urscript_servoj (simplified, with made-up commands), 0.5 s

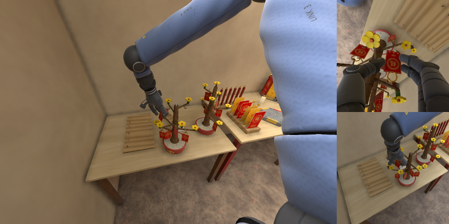R joints 131 16 -123 118 -71 16 153, 683 -88 301, 19 -25 -95, 87 49 4, 37, tips 0 -31 176, 15 25 177, -15 31 178. Torso joints 556. Base. Head -12 37. Camera 141 -22 726, 78 -17 -60, -21 -98 0
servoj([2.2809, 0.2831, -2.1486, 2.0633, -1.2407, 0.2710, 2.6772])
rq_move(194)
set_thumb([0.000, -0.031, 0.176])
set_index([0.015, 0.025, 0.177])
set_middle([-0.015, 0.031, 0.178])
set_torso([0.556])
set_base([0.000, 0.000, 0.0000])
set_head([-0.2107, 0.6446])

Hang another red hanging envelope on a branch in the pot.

servoj([2.2679, 0.3231, -2.1712, 2.0667, -1.2392, 0.2488, 2.6397])
rq_move(219)
set_thumb([0.000, -0.027, 0.175])
set_index([0.015, 0.024, 0.177])
set_middle([-0.015, 0.026, 0.177])
set_base([0.000, 0.000, 0.0002])
set_head([-0.2087, 0.6451])
